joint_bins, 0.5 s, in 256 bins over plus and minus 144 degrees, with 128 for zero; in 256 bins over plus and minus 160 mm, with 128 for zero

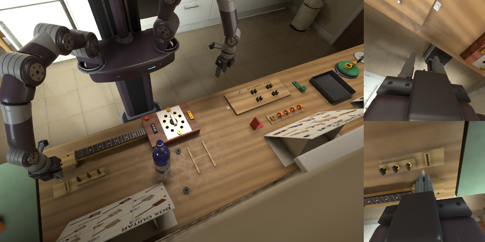R joints 35 47 25 68 1 39 -35, 460 -465 112, 2 0 -100, 0 -100 0, 5. L joints 51 10 35 110 0 25 -30, 254 429 184, -1 0 -100, 35 -94 0, 46. Torso joints 733. Base. Camera 845 -111 948, -44 24 -86, 41 91 5

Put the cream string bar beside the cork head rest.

128 115 137 144 128 116 128 0 128 128 128 128 128 128 128 125 128 128 128 128
